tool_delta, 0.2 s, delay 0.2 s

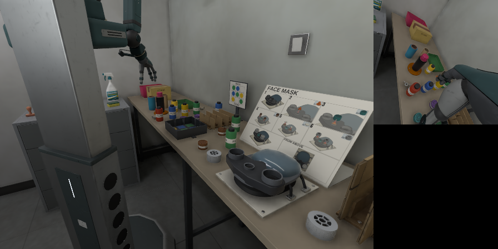R -225 136 1073, -1 100 0, 39 0 92, 96, tips 15 -12 123, 21 106 124, 4 106 125. Base. Camera 420, -1 36 93, 100 3 0

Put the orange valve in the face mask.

R500500500500500500496i497500500m500470494 B500500500
